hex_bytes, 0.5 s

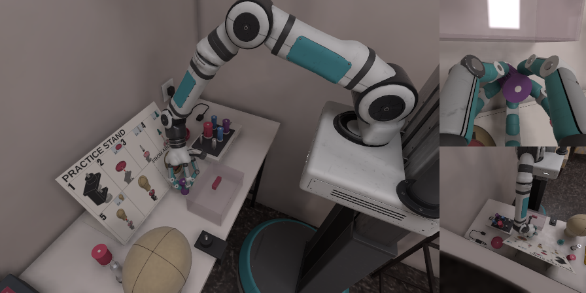R -114 719 527, 13 88 -46, -97 2 -23, 30, tips 0 -22 146, 22 -7 146, 14 19 146, -14 19 147, -23 -7 146. Base. Camera 772, 2 70 71, 100 -3 0

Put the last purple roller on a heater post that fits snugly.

80877F6137987B994FE80800800800800800800800800800800800800800800800800800800
